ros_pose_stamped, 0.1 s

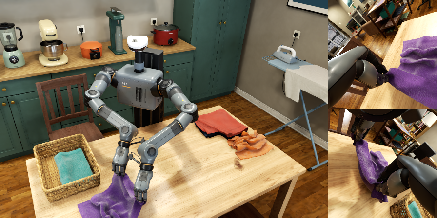R 645 184 888, 7 0 -100, 100 6 7, 1, tips 16 35 124, 24 53 125, 6 52 126, -13 48 121. L 754 333 887, 7 2 -100, -98 -18 -7, 1, tips 17 -35 124, 24 -52 125, 6 -53 125, -13 -49 121. Base. Camera 1533 719 1915, -80 -29 -53, -36 93 3
right_pose: {position: {x: 0.6455, y: 0.1840, z: 0.8884}, orientation: {x: 0.684, y: 0.729, z: 0.025, w: 0.027}}
right_gripper: {position: 0.0010}
right_thumb: {thumb_x: 0.0164, thumb_y: 0.0352, thumb_z: 0.1238}
right_index: {index_x: 0.0240, index_y: 0.0534, index_z: 0.1252}
right_middle: {middle_x: 0.0056, middle_y: 0.0519, middle_z: 0.1256}
right_ring: {ring_x: -0.0126, ring_y: 0.0479, ring_z: 0.1214}
left_pose: {position: {x: 0.7541, y: 0.3333, z: 0.8870}, orientation: {x: -0.769, y: 0.638, z: -0.021, w: 0.030}}
left_gripper: {position: 0.0008}
left_thumb: {thumb_x: 0.0169, thumb_y: -0.0351, thumb_z: 0.1237}
left_index: {index_x: 0.0239, index_y: -0.0520, index_z: 0.1254}
left_middle: {middle_x: 0.0056, middle_y: -0.0529, middle_z: 0.1249}
left_ring: {ring_x: -0.0127, ring_y: -0.0488, ring_z: 0.1209}
base: {forward: 0.0000, left: 0.0000, turn_left: 0.000}

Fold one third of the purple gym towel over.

right_pose: {position: {x: 0.6425, y: 0.1842, z: 0.9039}, orientation: {x: 0.680, y: 0.732, z: 0.029, w: 0.028}}
right_gripper: {position: 0.0000}
right_thumb: {thumb_x: 0.0214, thumb_y: 0.0698, thumb_z: 0.1069}
right_index: {index_x: 0.0220, index_y: 0.0324, index_z: 0.1151}
right_middle: {middle_x: 0.0056, middle_y: 0.0388, middle_z: 0.1184}
right_ring: {ring_x: -0.0122, ring_y: 0.0479, ring_z: 0.1214}
left_pose: {position: {x: 0.7472, y: 0.3365, z: 0.9024}, orientation: {x: -0.769, y: 0.638, z: -0.023, w: 0.034}}
left_gripper: {position: 0.0000}
left_thumb: {thumb_x: 0.0211, thumb_y: -0.0693, thumb_z: 0.1066}
left_index: {index_x: 0.0218, index_y: -0.0297, index_z: 0.1150}
left_middle: {middle_x: 0.0056, middle_y: -0.0424, middle_z: 0.1190}
left_ring: {ring_x: -0.0123, ring_y: -0.0484, ring_z: 0.1207}
base: {forward: -0.0001, left: 0.0000, turn_left: 0.000}
